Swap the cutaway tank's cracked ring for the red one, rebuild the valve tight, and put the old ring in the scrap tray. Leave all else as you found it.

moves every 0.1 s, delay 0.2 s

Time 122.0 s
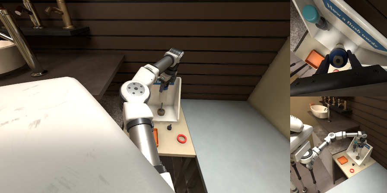C536 R529600410485598514566500575053e491553325 E550536

R507479493500503500500
R515500484500507500500
R523515475500511500500
R529528469500513500500
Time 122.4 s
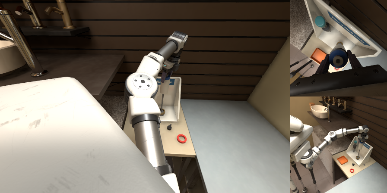C536 R530585409485598514568500574053e496547324 E550536

R531534467500513500500
R530540468500513500500
R527543470499512500500
R525546473499511500500
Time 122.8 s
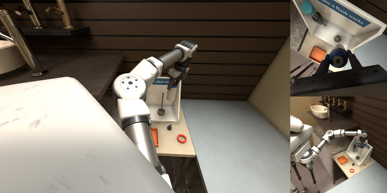C536 R539592399487598517577500563053e487548322 E550536

R523548476499510500500
R520551480500509500500
R516553483500507500500
R511551488500505500500
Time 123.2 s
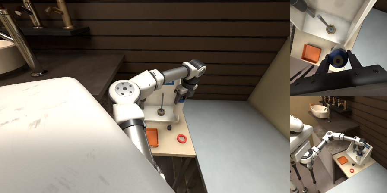C536 R550609387490598518587500550053e484554323 E550536

R507546492
R503535496
R501523499500501500500
R500514500
